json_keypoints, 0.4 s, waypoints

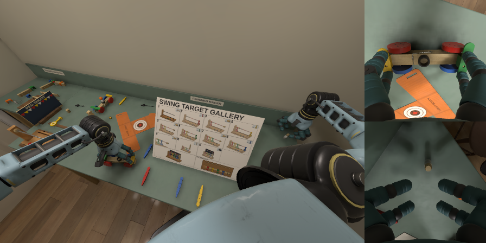R 161 -707 60, 0 0 -100, -100 6 0, 32, tips 19 -24 109, 19 24 109, -19 24 109, -19 -24 109. L 495 71 57, 3 5 -100, 57 82 6, 112, tips 19 64 131, 19 -64 131, -19 -64 131, -19 64 131. Base. Head -32 50. Camera 116 -43 618, 55 -34 -77, -53 -85 0
{"right": {"points": [160.2, -706.4, 180.3, 186.5, -708.4, 60.4, 134.6, -705.4, 60.2], "thumb": [18.6, -24.1, 108.9], "index": [18.6, 24.1, 108.9], "middle": [-18.6, 24.0, 108.9], "ring": [-18.6, -23.8, 109.4]}, "left": {"points": [490.6, 65.9, 176.4, 532.1, 125.2, 60.2, 457.0, 17.5, 52.9], "thumb": [18.7, 63.7, 130.8], "index": [18.6, -64.0, 130.9], "middle": [-18.6, -63.7, 130.6], "ring": [-18.6, 63.6, 131.0]}, "base": [0.0, 0.0, 0.000], "head": [-0.556, 0.872]}

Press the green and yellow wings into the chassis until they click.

{"right": {"points": [160.0, -706.4, 180.5, 186.0, -708.2, 60.6, 134.5, -705.5, 60.4], "thumb": [18.6, -23.6, 109.4], "index": [18.6, 24.1, 108.8], "middle": [-18.6, 23.6, 108.8], "ring": [-18.6, -23.8, 109.3]}, "left": {"points": [486.5, 61.6, 158.0, 526.5, 118.6, 44.0, 459.5, 22.9, 33.0], "thumb": [18.7, 62.2, 131.8], "index": [18.6, -60.2, 131.8], "middle": [-18.6, -61.0, 132.9], "ring": [-18.6, 62.9, 131.0]}, "base": [0.0, -0.1, 0.000]}
